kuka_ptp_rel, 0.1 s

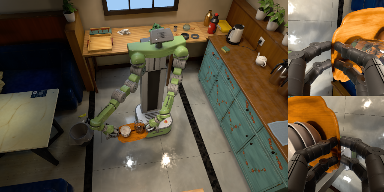R joints 45 52 38 3 96 -157 122, 517 -489 893, 3 59 -81, -4 -81 -59, 0, tips 19 -3 145, 18 13 145, -18 13 145, -18 -3 144. L joints -32 24 64 15 62 -102 153, 539 -238 893, -2 -58 -82, -4 -82 58, 0, tips 18 3 144, 18 -14 145, -18 -13 145, -18 3 144. Torso joints 603. Base. Camera 1293 -444 2312, -61 15 -77, 24 97 0

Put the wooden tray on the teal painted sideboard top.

R: PTP_REL {A1 -0.02, A2 0.17, A3 -0.34, A4 0.14, A5 -0.07, A6 0.06, A7 -0.04}
R: GRIP(0.0)
L: PTP_REL {A1 0.02, A2 0.15, A3 -0.17, A4 -0.05, A5 -0.01, A6 0.05, A7 -0.06}
L: GRIP(0.0)
SET_base({forward 6.8, left 22.9, turn_left 2.97})
